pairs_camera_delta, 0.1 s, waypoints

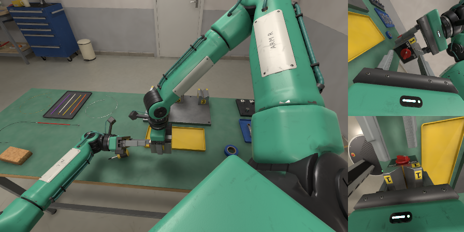R -52 113 633, 1 72 70, 5 -70 72, 60. L -117 106 630, 100 0 -1, -1 -9 -100, 65. Camera 648, 0 -72 -69

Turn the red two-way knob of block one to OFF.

R: position x=+0 y=-5 z=-5 rotation rx=+0.2 ry=+0.3 rz=+0.2 grip=-10 | L: position x=-35 y=+0 z=+0 rotation rx=+0.7 ry=+0.0 rz=-0.2 grip=+23
